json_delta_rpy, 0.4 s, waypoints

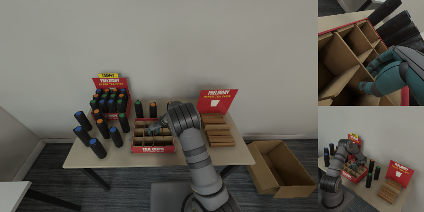R 470 183 835, 8 7 -99, -8 99 6, 17, tips 13 25 104, 18 55 105, 4 54 106. Base. Camera 21 158 1542, 70 -2 -71, -2 -100 0

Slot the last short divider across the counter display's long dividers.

{"arm": {"position": {"x": 2.0, "y": -17.7, "z": 82.4}, "rotation": {"roll": 0.4, "pitch": 0.0, "yaw": -4.1}, "thumb": {"thumb_x": 0.0, "thumb_y": -0.2, "thumb_z": 0.0}, "index": {"index_x": 0.1, "index_y": 0.1, "index_z": 0.0}, "middle": {"middle_x": 0.0, "middle_y": 0.1, "middle_z": 0.0}}, "base": {"forward": 0.1, "left": -0.1, "turn_left": 0.0}}
